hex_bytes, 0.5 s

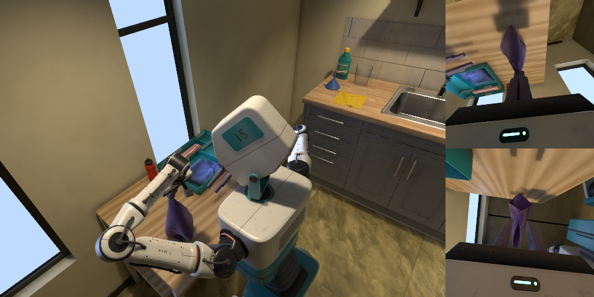R -117 976 931, -63 29 -72, 75 -1 -66, 39. L -268 809 740, -32 90 30, -70 0 -71, 3. Base. Camera 1132, -4 62 79, 100 7 0

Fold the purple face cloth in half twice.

8487DE8E88007817F0BA57C78137E0991820B64FFF800800800
